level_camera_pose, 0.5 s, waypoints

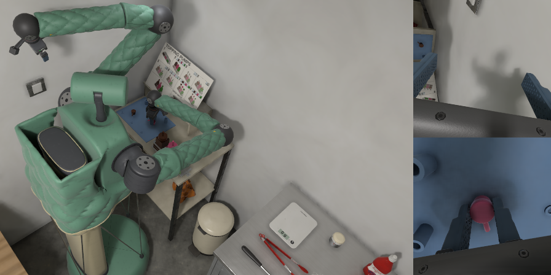R -86 1681 1493, 0 100 0, -35 0 -94, 28. L -550 965 1194, -18 83 53, -68 -50 54, 110. Base. Camera 1713, 11 76 64, 99 -15 0
R478920623500600500465500406028 L362741549482583553432450554110 B500500500

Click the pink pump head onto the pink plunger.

R479900623500600500465500406018
